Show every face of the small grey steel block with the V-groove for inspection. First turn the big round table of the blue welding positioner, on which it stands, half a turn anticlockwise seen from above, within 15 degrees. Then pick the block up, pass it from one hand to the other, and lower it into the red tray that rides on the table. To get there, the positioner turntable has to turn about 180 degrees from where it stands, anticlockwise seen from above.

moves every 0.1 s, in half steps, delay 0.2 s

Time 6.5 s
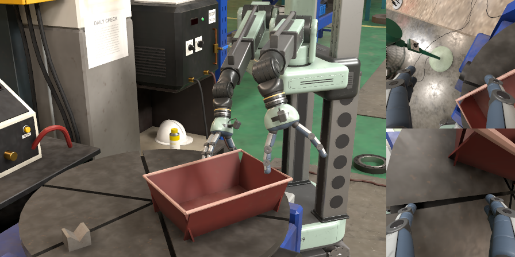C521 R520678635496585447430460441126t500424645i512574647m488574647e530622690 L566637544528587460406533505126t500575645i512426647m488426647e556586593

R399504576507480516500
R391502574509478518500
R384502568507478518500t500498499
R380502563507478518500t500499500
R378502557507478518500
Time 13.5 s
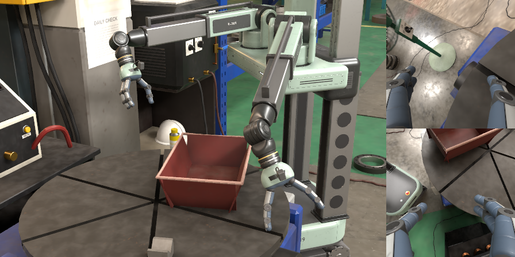C521 R449641686533586460437488423090t500446645i512553647m488553647e450591724 L569678544540582460408536483126t500581643i512426647m488426647e552623593

L528516595524506493500t500487506
L526514601524506493500t500486506
L526514607526504493500t500486506
L524514613526502495500t500487505
L521514621526500497500t500487505
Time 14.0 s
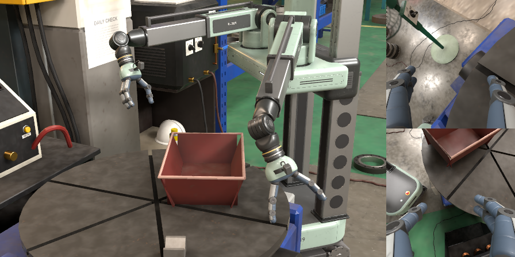C521 R449641686533586460437488423090t500446645i512553647m488553647e450591724 L573678558541585468409534477126t500579644i512426647m488426647e556621603

L517514627526498497500
L511512636526496497500t500488504
L505512642528496497500t500488504
L497510644528496497500
L491510644528496499500
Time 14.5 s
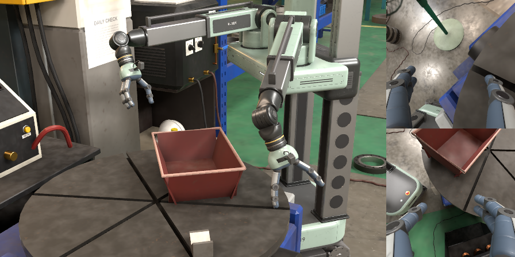C521 R449641686533586460437488423090t500446645i512553647m488553647e450591724 L576678581540590481410533471126t500575646i512426647m488426647e560618618

L483510643528496499500
L475510641528496501500
L467510639526496501500t500491503
L461510638526496501500
L455510634526496501500t500493502
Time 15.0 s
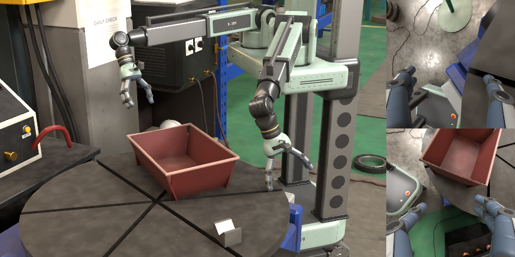C521 R449641686533586460437488423090t500446645i512553647m488553647e450591724 L573678608537593497413533464126t500573646i512426647m488426647e559616634

L447510630526496503500
L441510626524498503500t500494502
L435510623524500503500t500495502
L428510619524500505500t500496502
L422510615524502505500t500497501
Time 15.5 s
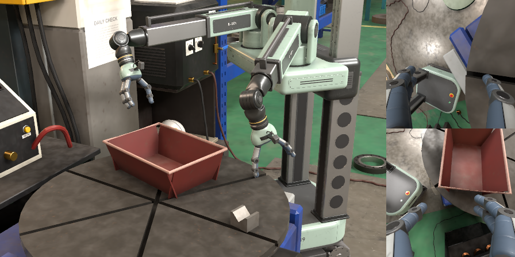C521 R449641686533586460437488423090t500446645i512553647m488553647e450591724 L563678632532594510416533458126t500571647i512426647m488426647e553615648

L416508609522504507500t500498501
L410508603522506507500t500499500
L406508598520508507500t500501500
L403510590518508509500t500502499
L399510584516510509500t500503499
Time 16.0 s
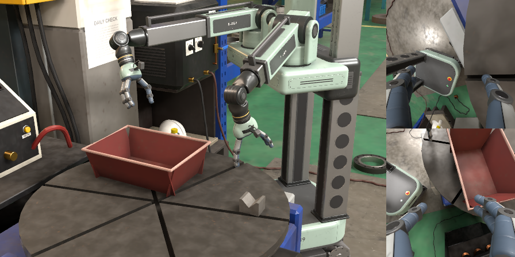C521 R449641686533586460437488423090t500446645i512553647m488553647e450591724 L547679653526594522417533456126t500570647i512426647m488426647e543615659

L395510576516512509500t500504498
L390510568514516509500t500506498
L386512562512520512500t500508497
L382512554512524512500t500510497
L380512547512526512500t500513495
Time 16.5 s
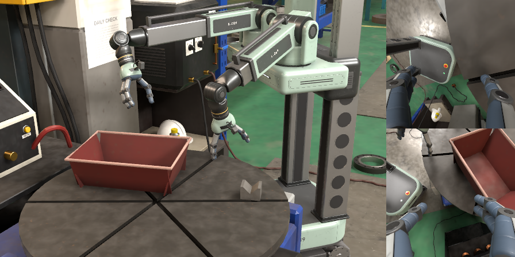C521 R449641686532586460437488423090t500446645i512553647m488553647e450590724 L526679666520594527415531457124t500567648i512426647m488426647e529616666

L379514539510526510500t500515494
L381514530510526508500t500519493
L389512522508524508500t500521492
L399512516508522506500t500524490
L410512511506520506500t500525489
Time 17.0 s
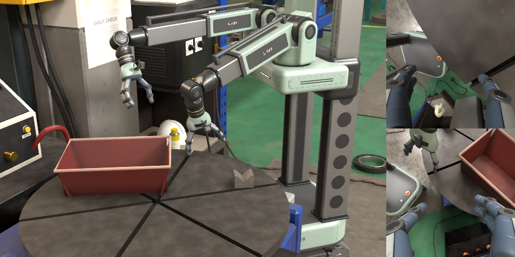C521 R449641686532586460437488423090t500446645i512553647m488553647e450591724 L503680673517594529409526468121t500564649i512426647m488426647e511617668

L418510507506516504500t500526488
L430508503504512504500t500526487
L440506502504510504500t500525487
L454506500t500524487
L466504499
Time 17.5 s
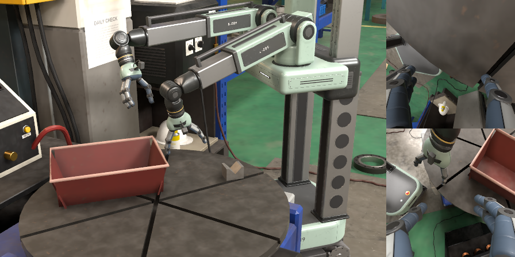C521 R449641686533586460437488423090t500446645i512553647m488553647e450591724 L488680674517594529406524477126t500571647i512426647m488426647e497618668

L488498500
L506490502
L516482501
L514474501t500513492
R500502502 L514470501t500495503
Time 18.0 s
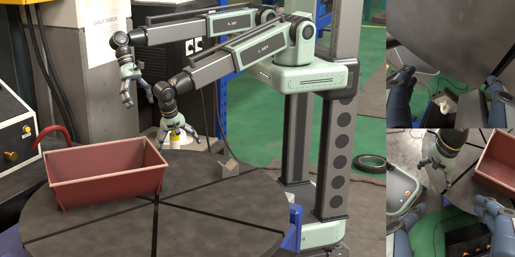C521 R449641686533586460437488423090t500446645i512553647m488553647e450590724 L485680674517594530405524480126t500584641i512426647m488426647e496617667

L510468502t500485509
L506478500t500484509
hold
R500502500
Lt500498501
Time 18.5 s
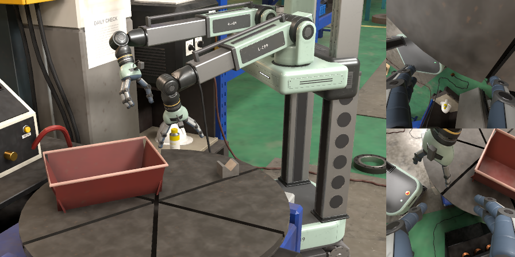C521 R449641686533586460437488423090t500446645i512553647m488553647e450590724 L487674674516594530405523480126t500579644i512426647m488426647e498612668

hold
L502502502
hold
hold
L502504500
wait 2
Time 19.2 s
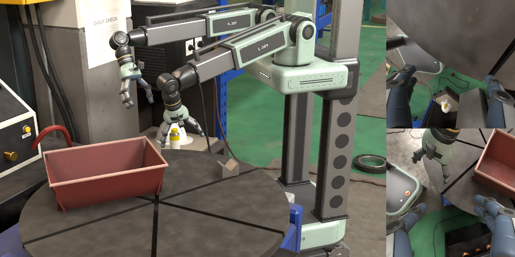C521 R449641686533586460437488423090t500446645i512553647m488553647e450590724 L488673674516594530405523480126t500575645i512426647m488426647e499613668

hold
R518500491502506500500 L500494502t500495500i500506500m500506500
R539496483504512502500 L500486502t500488500i500512500m500512500
R573490465508520502500 L502474494502500504500t500488500i500512500m500512500
R600486454510526502500 L503464482504500510500t500490500i500511500m500511500
R620484443512532500500 L504458454511500524500t500493500i500511500m500511500
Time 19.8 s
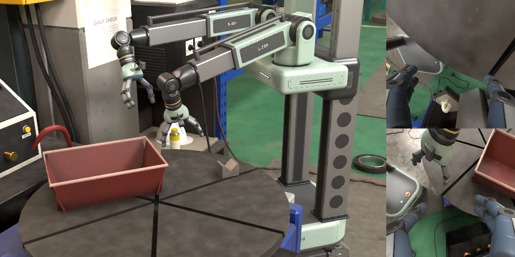C521 R453641684531586460434489426090t500446645i512553647m488553647e457589722 L488672674516594530405523480116t500567646i512435647m488435647e499611667

R630484437512534500500 L503456430517502535500t500494500i500511500m500511500
R632488433512532500500 L503456408524504549500t500494500i500510500m500510500
R633494429510530500500 L500456396524506557500t500494500i500504500m500504500
R629500427508528500500 L498456388524506563500t500493500i500503500m500503500
R627506425508526500500 L496456382520506565500t500501500i500502500m500502500
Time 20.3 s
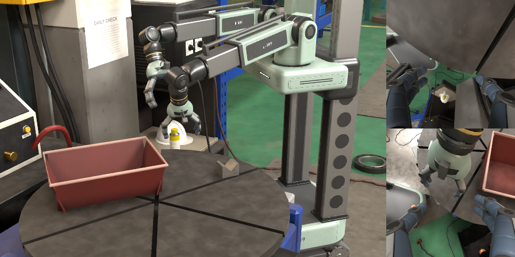C521 R479637671521590462418495442090t500446645i512553647m488553647e486585711 L488662661495591541402502483089t500556646i512450647m488450647e512605649

R623512423508522500500 L492454380519506567500t500492501i500511500m500511500
R619522419508520500500 L490452380515504570500t500497500i500501500m500501500
R611536414508516500500 L488446384513500570500t500493500i500504500m500504500
R603550410506512500500 L488440392511494570500t500500499i500496500m500496500
R589566409506508500500 L490432404510486566500
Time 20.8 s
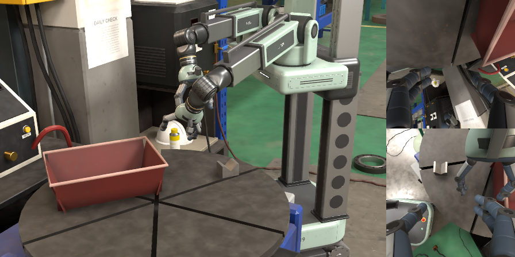C521 R506640654514593465409498458090t500446645i512553647m488553647e512586695 L485651636455571555411456484076t500549646i512456647m488456647e528607620

R575578415504506500500 L491428416510480560500
R551584432504504500500 L491430432512478552500
R532582449 L492438446510480544500
R515570469 L495450462507482534500
R507556484 L497464472505486524500
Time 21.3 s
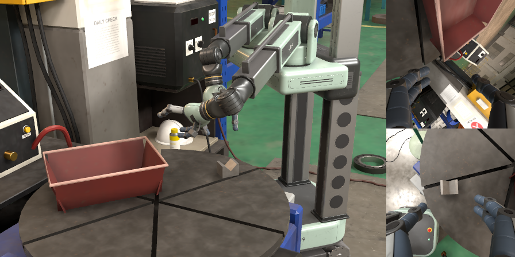C521 R524655636512594469407500463090t500446645i512553647m488553647e525599677 L482635616424539552442424471080t500549646i512453647m488453647e540610607

R504532494 L497480486505492514500
R502516498
R500504500
hold
L500502502
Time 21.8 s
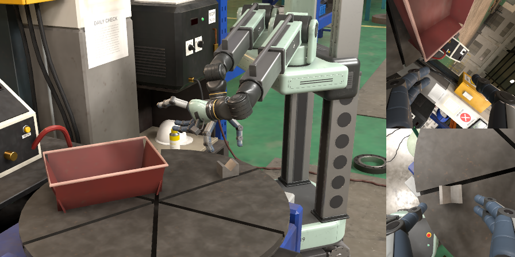C521 R525664632512594469407500463090t500446645i512553647m488553647e526605675 L482629611415525547456418464080t500549646i512453647m488453647e543611605

hold
hold
hold
R498500500 L496500502
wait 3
R500512498
R502526494t500501500
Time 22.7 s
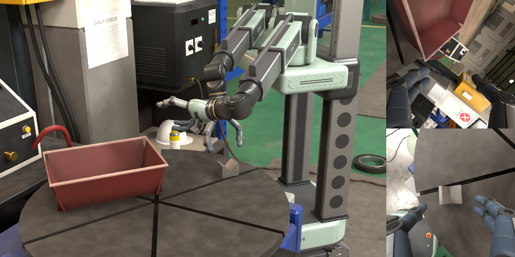C521 R525663632512594469407500463090t500446645i512553647m488553647e525605675 L481629611415525547456418464080t500549646i512453647m488453647e543611605

R504548488t500505500i500497500m500497500
R505562484498500498500i500496500m500496500
R507566482i500495500m500496500
R507560482t500506500i500495500m500495500
R505548486t500501500i500496500 L500502502
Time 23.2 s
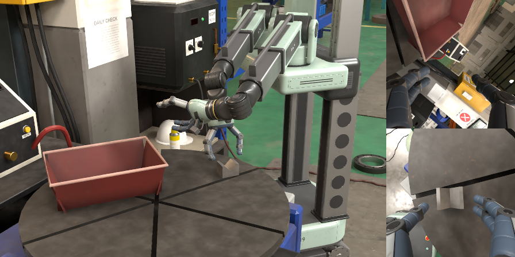C521 R526673629513594468407500463083t500450645i512550647m488550647e526613672 L481629611415525547456418464080t500549646i512453647m488453647e543611605

R504534490t500501500m500497500
R502520496i500498500m500498500
Rt500510500i500491500m500491500
Rt500501500i500499500m500499500
R500502500t500506500i500495500m500495500
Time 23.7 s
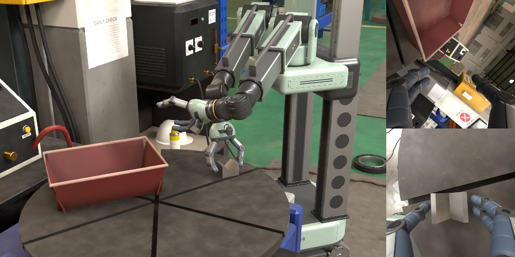C521 R527680627513594468407500463074t500453646i512545647m488545647e526619670 L481629611415525547456418464080t500549646i512453647m488453647e543611605

Rt500504500i500496500m500496500
Rt500504500
Rt500505500i500495500m500495500
Rt500505500i500495500m500495500
Rt500501500i500495500m500495500
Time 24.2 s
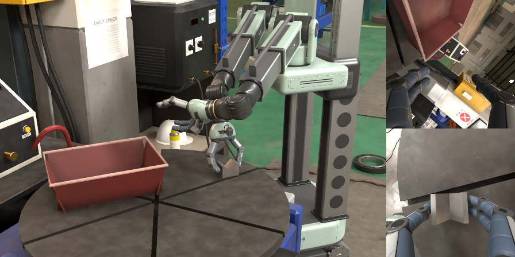C521 R527680627513594468407500463061t500460646i512538647m488538647e526619670 L481629611415525547456418464080t500549646i512453647m488453647e543611605

Rt500499500i500495500m500495500
Rt500506499i500496499m500496499
Rt500518497i500489498m500489498
Rt500528493i500482496m500482496
Rt500530491i500480495m500480495
Rt500530491i500478495m500478495
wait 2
R498486500 L506508502498502506500
R498468500 L516514501494504512500
R496436504498498498500 L532526503491506522500
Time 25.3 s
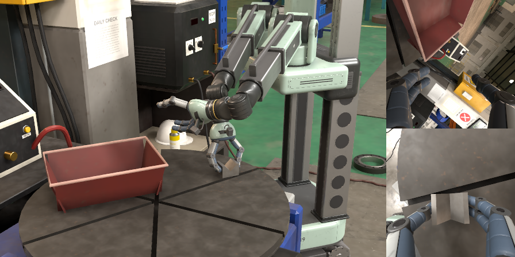C521 R527680627513594468407500463054t500464645i512534647m488534647e526619670 L481629611415525547456418464080t500549646i512453647m488453647e543611605

R492406512494496496500 L546532506489508528500
R479382531484492489500 L556538510487510535500
R464372543473488481500 L562538512487510536500
R448374558463486471500 L567534516489508532500
R438382562457488466500 L567528520495506526500
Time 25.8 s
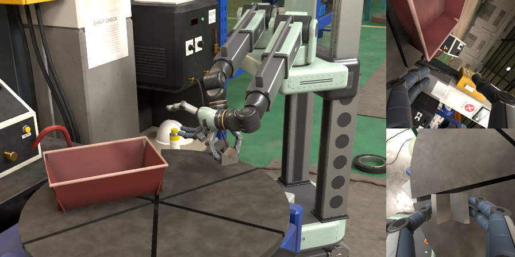C521 R525664629518591463408502460054t500464645i512535647m488535647e521604677 L490634612414512550471408473080t500549646i512453647m488453647e552624604

R430396565450494460500 L565516526499504518500
R424408561448500458500 L561508532504502512500
R420428553446506456500 L554496540508502504500
R419446541446510454500 L546488544512502500500
R421464531446514454500 L532480551512502498500
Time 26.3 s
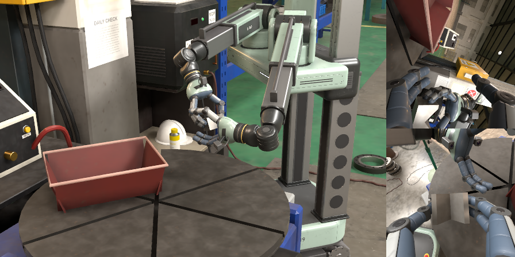C521 R511640642542566437412511453054t500464645i512535647m488535647e497600703 L504638617415499552486404475080t500549646i512453647m488453647e563632609

R423476523448518454500 L520478553512500496500
R425488517450520456500 L502480554510500496500
R428494511452520458500 L486482551
R438498506457518464500 L472490541504500498500
R448500506463514467500 L465496531
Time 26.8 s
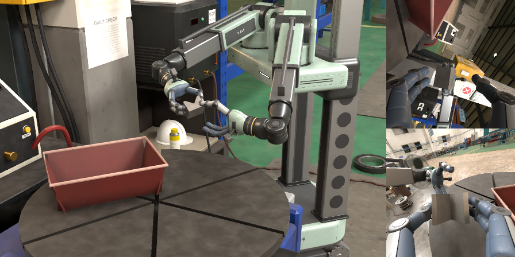C521 R495632647548521415413523457054t500464645i512535647m488535647e481618717 L509634628415497552483407467080t500549646i512453647m488453647e567628619

R462500505473512475500 L467500523
R472500503481510483500 L473500517
R484498503488506490500
R492500502 L492500506
hold
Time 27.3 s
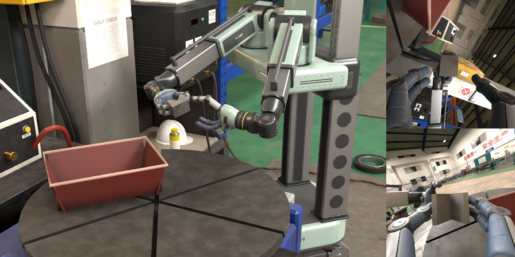C521 R485632647540491409414531459054t500464645i512535647m488535647e477631719 L503633634415497552483408466080t500549646i512453647m488453647e562628624

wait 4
R502498502
hold
hold
L490502508500500502500
L479502517502500502500t500499500
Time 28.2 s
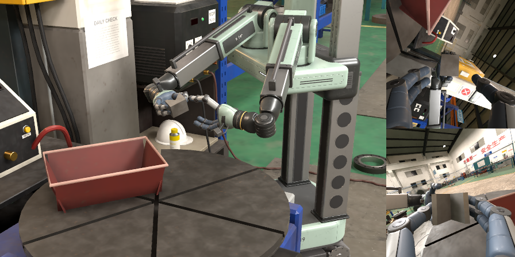C521 R484632647540489409414531459054t500464645i512535647m488535647e477632719 L502633634415497552483408466080t500549646i512453647m488453647e561628624

R500498502 L461504527504500504500t500495500i500503500m500503500
Rt500528492i500477494m500477494 L449502536i500504500m500504500
L445502538t500494500
L447498536t500487499i500510499m500510499
L457498528t500498500i500504500m500504500
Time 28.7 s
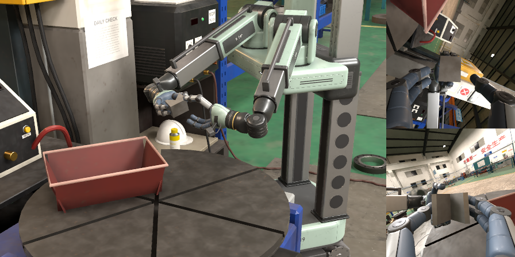C521 R484632647540489409414531459054t500464645i512535647m488535647e477632719 L494633639415494552484408464072t500545646i512456647m488456647e555629629

L469498519t500495500i500505500m500505500
L482500513t500503500i500499500m500499500
Lt500502500
hold
Lt500495500i500505500m500505500
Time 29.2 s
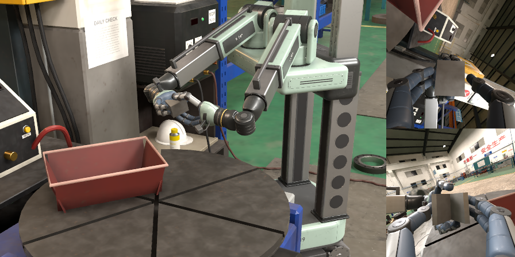C521 R484632647540489409414531459054t500464645i512535647m488535647e477632719 L488633643415494552484408464063t500540645i512460647m488460647e550629632

Lt500495500i500505500m500505500
Lt500495500i500505500m500505500
Lt500495500i500505500m500505500
Lt500495500i500505500m500505500
Lt500495500i500505500m500505500
